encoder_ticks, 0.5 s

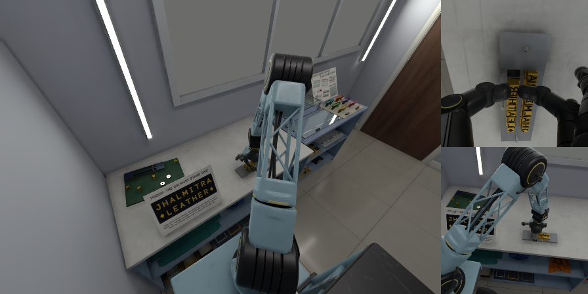R joints 43 46 5 111 -8 21 -34, 548 -388 847, 5 -2 -100, 100 4 5, 8, tips 0 -17 158, 30 101 173, 0 14 161, -30 102 173. Torso joints 574. Base. Camera 11 160 1731, 62 -37 -69, -52 -86 0
2539,2574,2109,3308,1954,2284,1658,8,0,-17,158,30,101,173,0,14,161,-30,102,173,574,0,0,2048

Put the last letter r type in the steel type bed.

2538,2582,2107,3306,1953,2276,1658,0,0,-13,156,30,101,173,0,8,158,-30,101,173,575,0,0,2048
